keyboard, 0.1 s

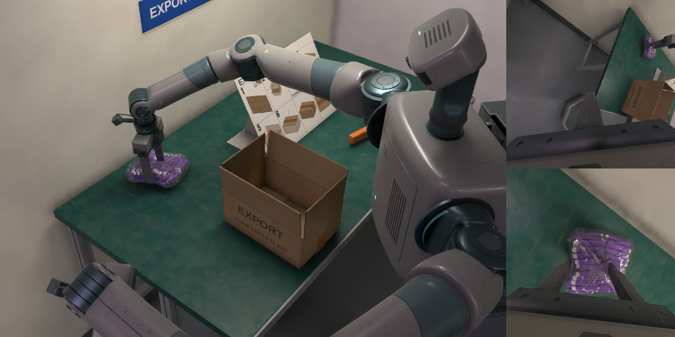R -307 1155 1372, 2 100 8, 24 -8 97, 86. L -225 915 653, 4 88 47, 8 -48 88, 0. Base. Camera 1204, 0 64 77, 100 0 0

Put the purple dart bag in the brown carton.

R> d1 r3 w4 k5 j1 x2
